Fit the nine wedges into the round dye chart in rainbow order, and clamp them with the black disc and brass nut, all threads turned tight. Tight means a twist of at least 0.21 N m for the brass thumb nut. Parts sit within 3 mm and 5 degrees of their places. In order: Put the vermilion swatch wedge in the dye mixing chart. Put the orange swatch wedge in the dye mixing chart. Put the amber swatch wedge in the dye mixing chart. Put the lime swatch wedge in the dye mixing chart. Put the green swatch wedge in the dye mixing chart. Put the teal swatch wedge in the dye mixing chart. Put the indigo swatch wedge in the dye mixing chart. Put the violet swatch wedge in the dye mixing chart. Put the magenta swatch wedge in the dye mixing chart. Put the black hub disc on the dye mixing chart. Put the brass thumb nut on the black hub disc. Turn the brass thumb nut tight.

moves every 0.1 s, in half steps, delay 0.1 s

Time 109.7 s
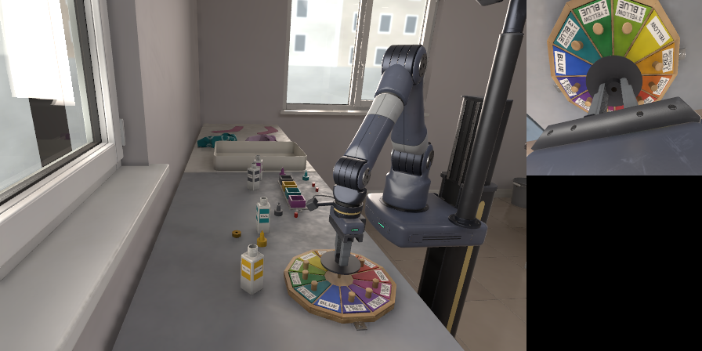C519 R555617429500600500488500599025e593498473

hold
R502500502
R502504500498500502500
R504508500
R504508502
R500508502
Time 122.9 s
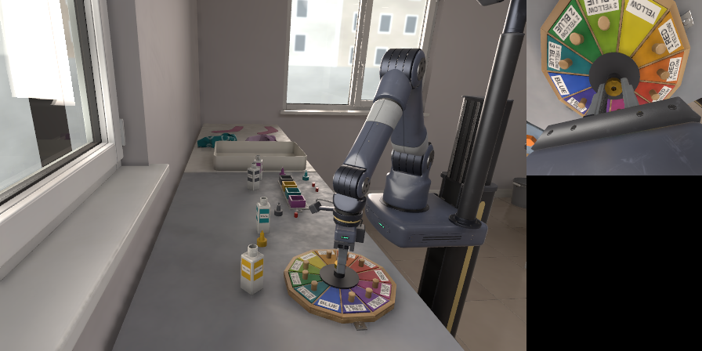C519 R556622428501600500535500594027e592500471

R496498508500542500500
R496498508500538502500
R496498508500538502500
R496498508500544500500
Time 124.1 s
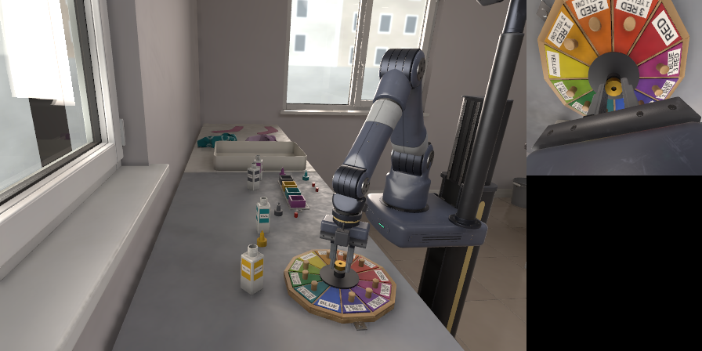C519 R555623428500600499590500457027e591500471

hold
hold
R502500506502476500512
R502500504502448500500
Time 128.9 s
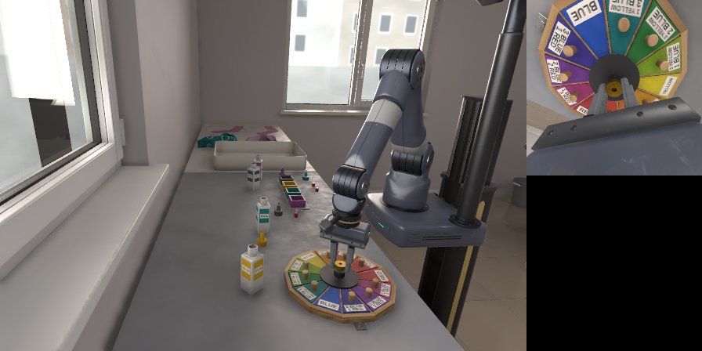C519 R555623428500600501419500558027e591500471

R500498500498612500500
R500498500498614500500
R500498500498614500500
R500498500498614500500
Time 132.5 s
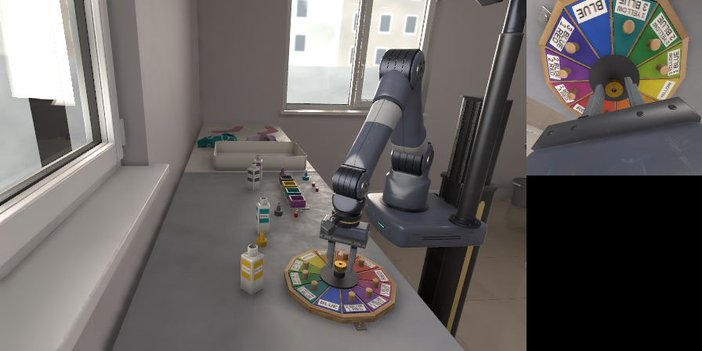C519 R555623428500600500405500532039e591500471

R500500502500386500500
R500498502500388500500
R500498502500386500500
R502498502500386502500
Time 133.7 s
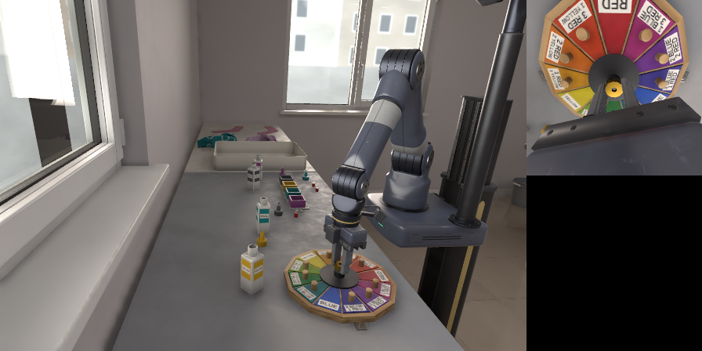C519 R555623428501600500540500408028e591500471

hold
R500498502500500500500
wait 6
R500498502500524500500
R500498502500552500500
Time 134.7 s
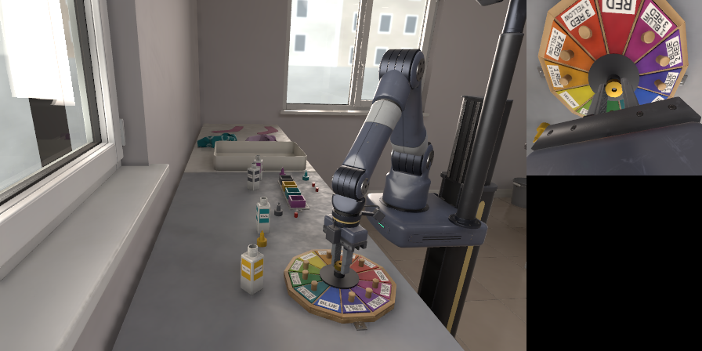C519 R555623428501600500544500410027e591500471

R500498502500580500500
R500498502500604500500
R500498502500610500500
R500498502500614500500
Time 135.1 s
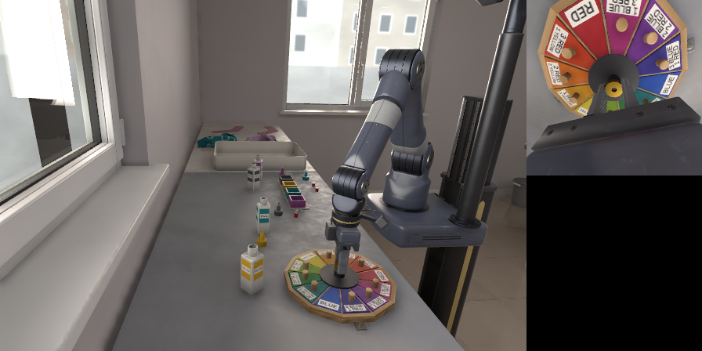C519 R555623428500600500488500401027e591500471

R500498502500614500500
R500498502500612500500
R500498502500614500500
R500498502500616500500
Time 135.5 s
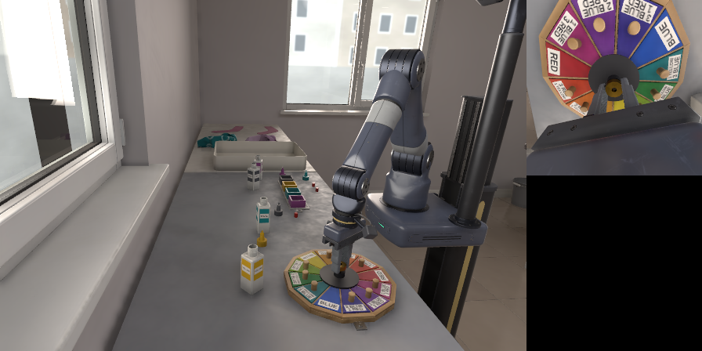C519 R555623428500600501417500444027e591500470

R500498502500616500500
R500498502498614500500
R500498502498614500500
R498498502500614498500
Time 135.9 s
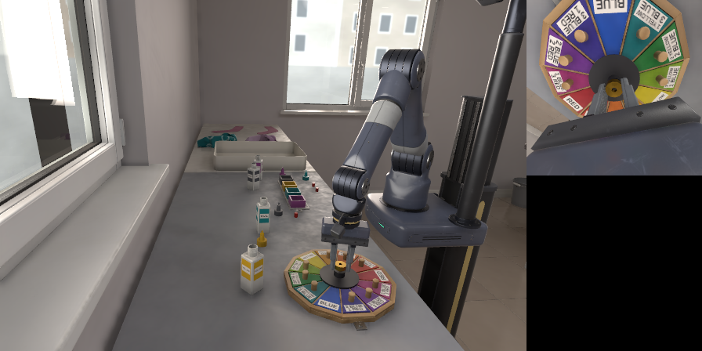C519 R555623428500600501404500528027e591500470

R498498502498614498500
R498498502498616500500
R498498502498614500500
R498498502498614500500
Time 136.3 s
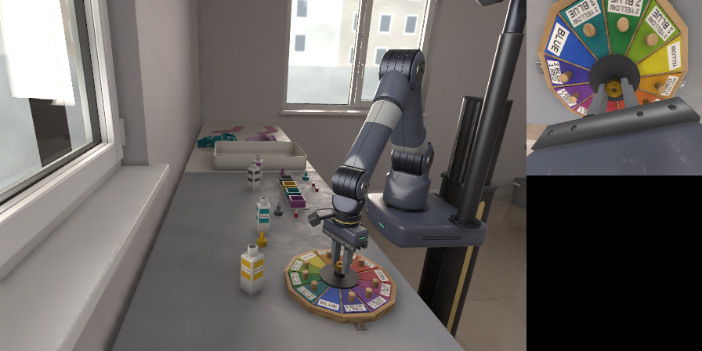C519 R555623428501600501459500591027e591500470

R498498502498614500500
R498498502498614500500
R498498502498614500500
R498498502498616500500
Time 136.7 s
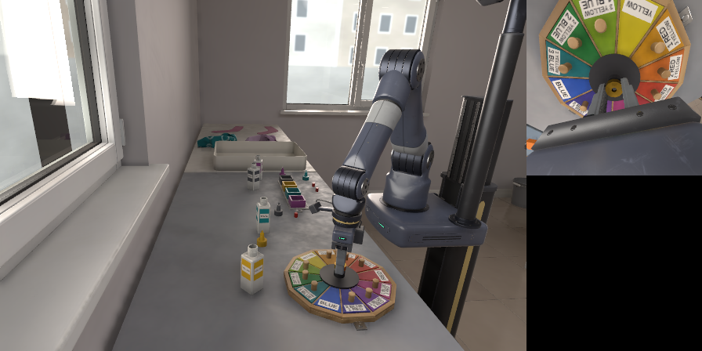C519 R555623428501600500542499591027e591500470

R498498502498614500500
R498498502498614500500
R498498502500614500500
R498498502500608500500
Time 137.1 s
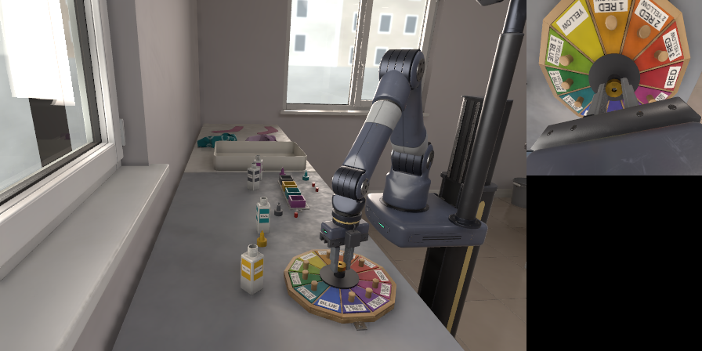C519 R555623428501600500597499525027e591500470

R498498502500590500500
R498498502500564500500
R498498502500534500500
R498498502500512500500
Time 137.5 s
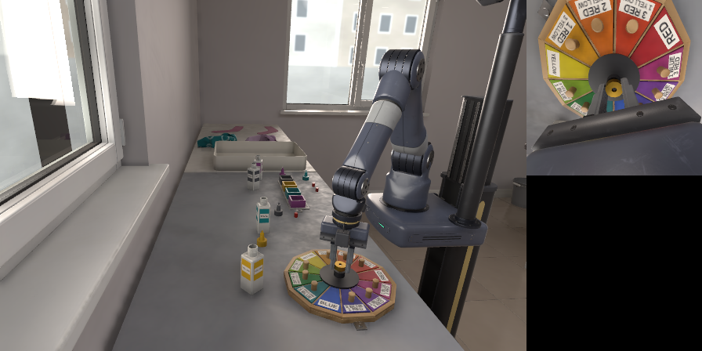C519 R555623428500600500591500459027e591500470

hold
hold
R500498502500500500500
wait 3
R500498502500500500500
hold
hold
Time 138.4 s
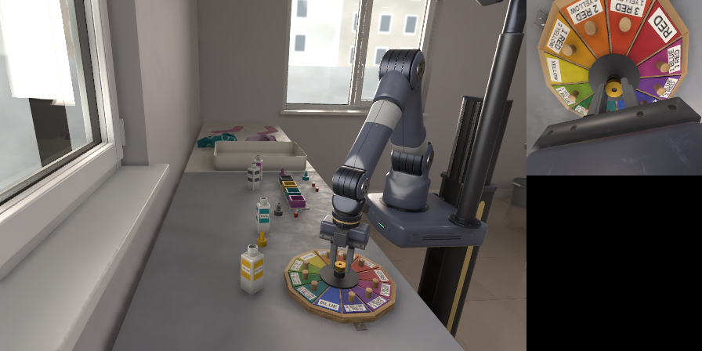C519 R555623428500600500589500454027e591500470

hold
R500498502500474500512
R500498502500446500500
R498498502500420500500
R498498502500398500500
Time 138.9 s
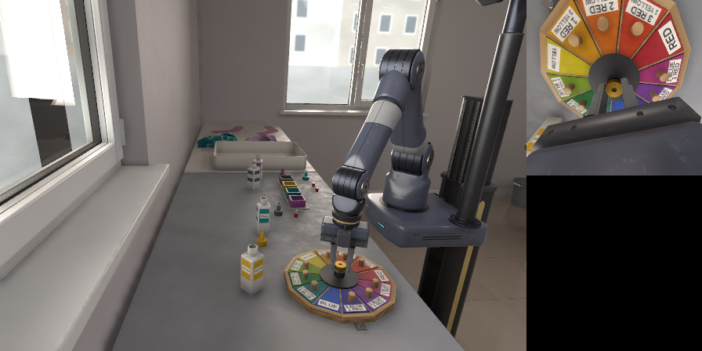C519 R555623428500600500598500480027e591500470

R498498502500388500500
R500498502500384500500
R502500502500384500500
R502500502500386500500
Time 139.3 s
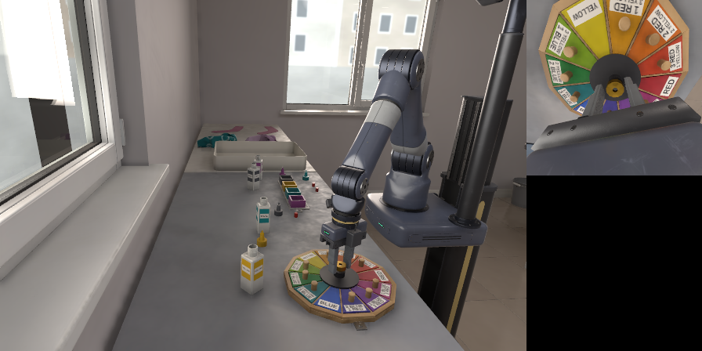C519 R555623428501600500580499560039e591500471

R502500502500386500500
R500498502500386500500
R500498502500386500500
R502498502500386500500
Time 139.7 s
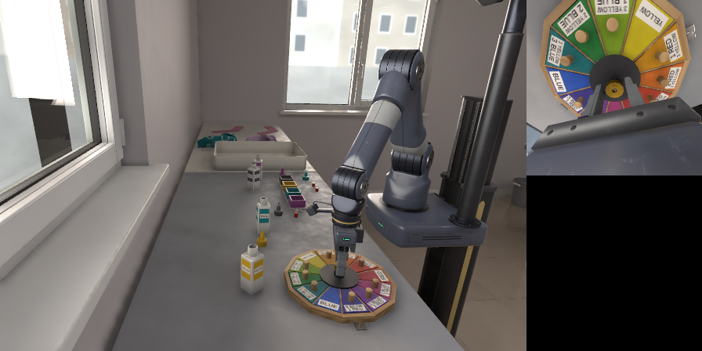C519 R555623428501600500505499600039e591501470

R502498502500388500500
R500498502498388500500
R500500502498386500500
R502500502500386502500
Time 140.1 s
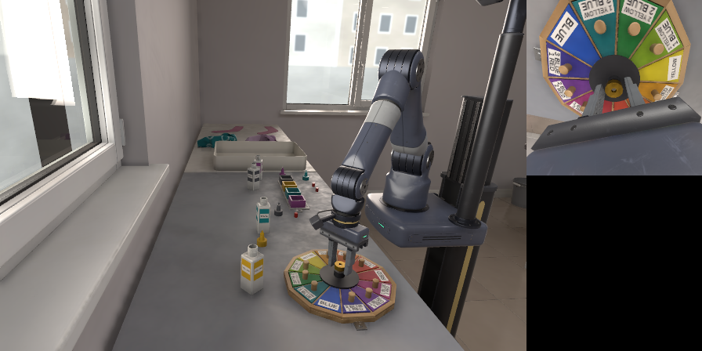C519 R555623428501600500428501569039e591501471

R502498502500384502500
R500498502500386500500
R500498502500386500500
R500498502500386502500
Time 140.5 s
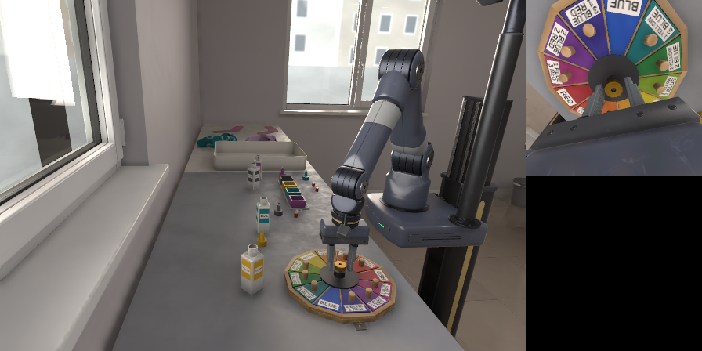C519 R555623428501600500401501489039e591501471

R502498502500386502500
R502500502500386500500
R500500502500388500500
R500498502500384500500
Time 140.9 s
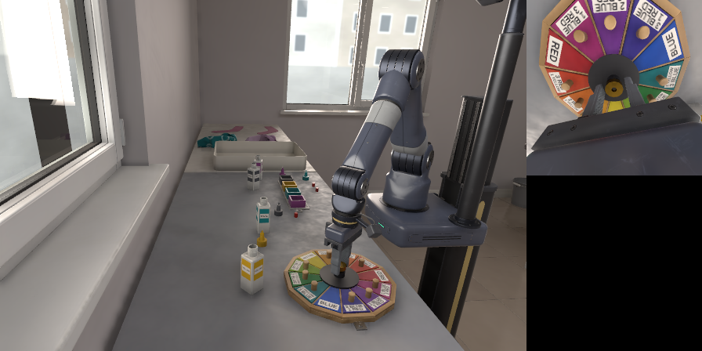C519 R555623428501600500445501417039e591500470

R502498500500386502500
R502498500500390502461
R500498502500410500500
R500498502500436500500
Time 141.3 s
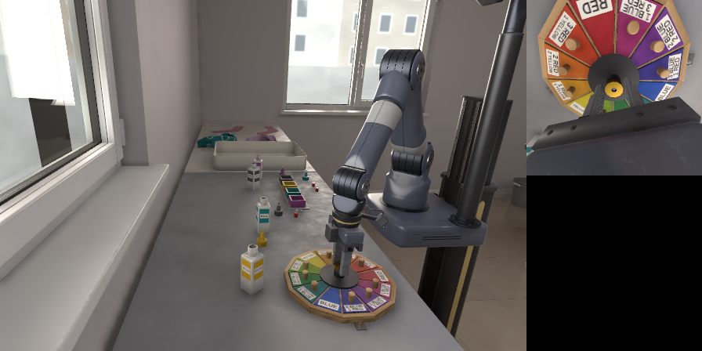C519 R555623428500600501524501403033e591500470

R500500502500464500500
hold
hold
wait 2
R500500502500524500500
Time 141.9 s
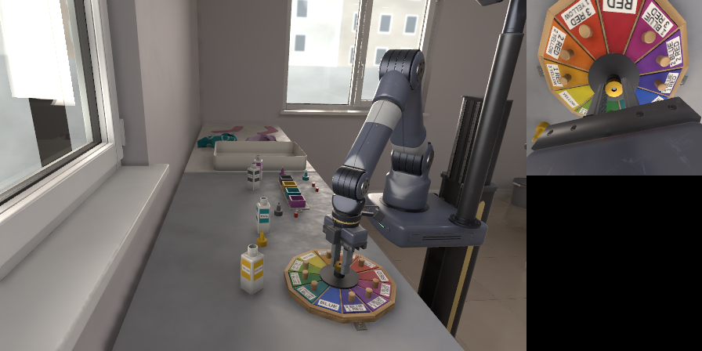C519 R555623428500600501545500411028e591501470

R500500502500552500500
R500500502500580500500
R500500502500602500500
R502500502498612500500
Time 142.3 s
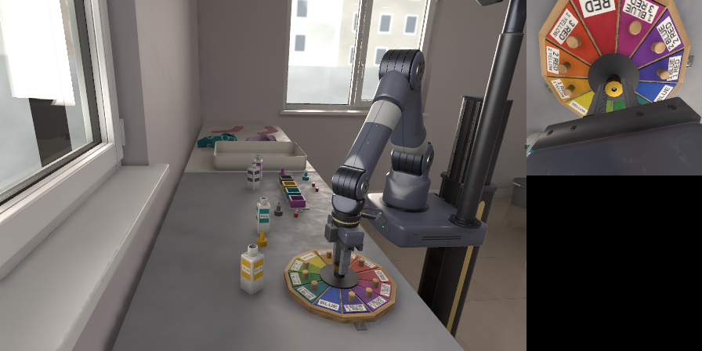C519 R555623428500600501511501401028e591501470

R502500502498612500500
R500500502500614500500
R500500500500614500500
R500500500500614500500
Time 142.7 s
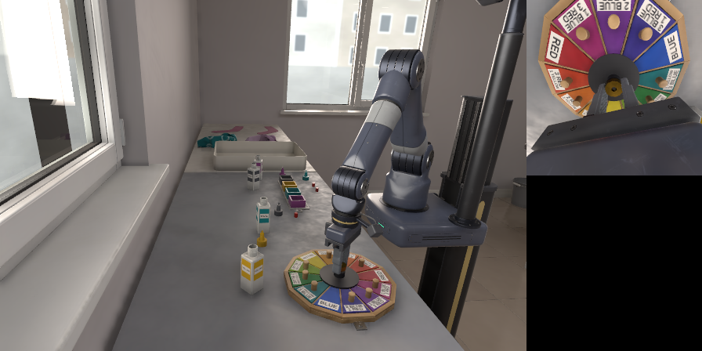C519 R555623428500600501431501428027e591501470

R500500500500612500500
R500500500500616500500
R500500500500616500500
R498500500500614500500
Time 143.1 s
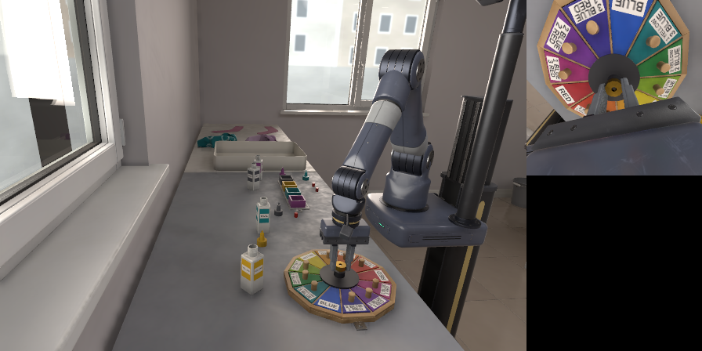C519 R555623429501600501400501505027e591501470

R498500500500614500500
R498500500500614500500
R498500500500612500500
R498500500500612500500
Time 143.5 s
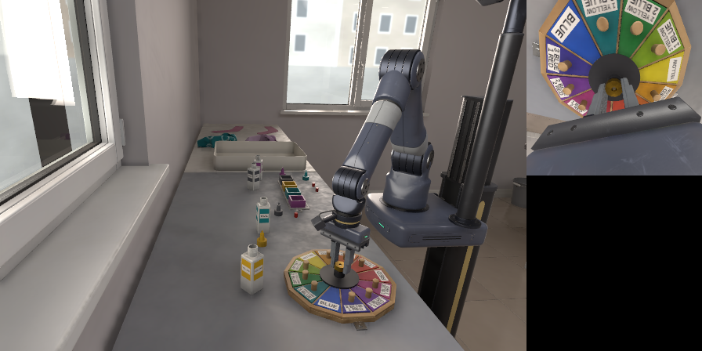C519 R556623428501600501440500580027e591501470

R498500500500614500500
R496500502500614500500
R496500502500614500500
R496500502500614500500
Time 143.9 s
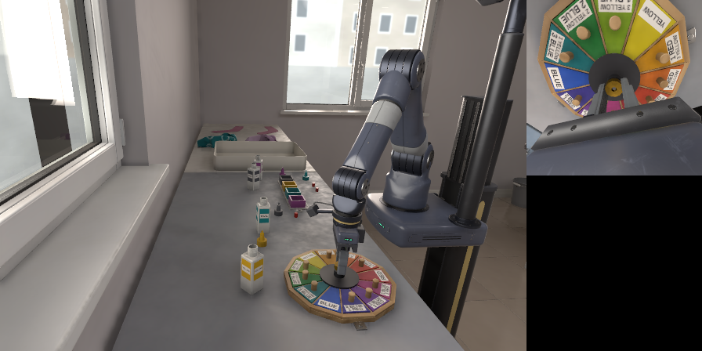C519 R556623428501600501522499598027e591501470

R498500502500614500500
R498500504500614500500
R498500504500616500500
R498500504500614500500
